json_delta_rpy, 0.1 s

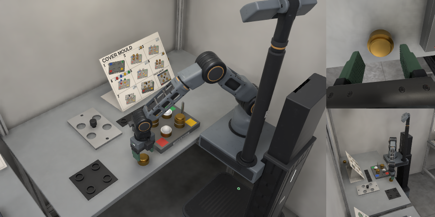R 277 458 942, 0 1 -100, -1 -100 -1, 66. Base. Camera -421 1027 1967, 54 -53 -65, -70 -72 1

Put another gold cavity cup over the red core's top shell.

{"arm": {"position": {"x": 0.7, "y": 0.3, "z": -10.9}, "rotation": {"roll": 0.0, "pitch": 0.0, "yaw": -0.3}}}
